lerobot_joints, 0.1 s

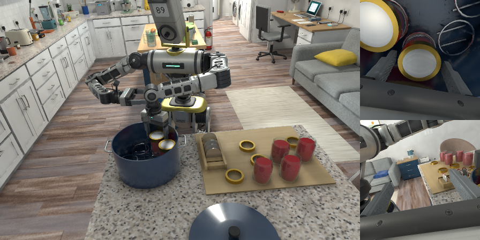R joints 23 67 -34 126 -27 52 -84, 298 -90 1129, -15 99 0, 99 15 1, 103. L joints 98 12 -99 82 -81 84 -125, 465 6 1024, 1 0 -100, -24 -97 0, 83. Torso joints 466. Base. Camera 1315 364 1664, -82 -24 -53, -24 97 -7
{"right_j1.pos": 23.3, "right_j2.pos": 66.5, "right_j3.pos": -33.9, "right_j4.pos": 125.9, "right_j5.pos": -26.6, "right_j6.pos": 52.5, "right_j7.pos": -83.7, "right_grip.pos": 94, "left_j1.pos": 98.2, "left_j2.pos": 12.4, "left_j3.pos": -98.7, "left_j4.pos": 82.5, "left_j5.pos": -81.4, "left_j6.pos": 84.1, "left_j7.pos": -124.9, "left_grip.pos": 75, "t1.pos": 466.1, "forward.pos": 0.0, "left.pos": 0.0, "turn_left.pos": 0.0}

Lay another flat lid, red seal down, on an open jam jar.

{"right_j1.pos": 23.2, "right_j2.pos": 66.6, "right_j3.pos": -33.9, "right_j4.pos": 126.0, "right_j5.pos": -26.6, "right_j6.pos": 52.4, "right_j7.pos": -83.7, "right_grip.pos": 94, "left_j1.pos": 99.4, "left_j2.pos": 12.6, "left_j3.pos": -97.8, "left_j4.pos": 82.4, "left_j5.pos": -80.4, "left_j6.pos": 85.4, "left_j7.pos": -125.1, "left_grip.pos": 75, "t1.pos": 466.1, "forward.pos": 0.0, "left.pos": 0.0, "turn_left.pos": 0.0}
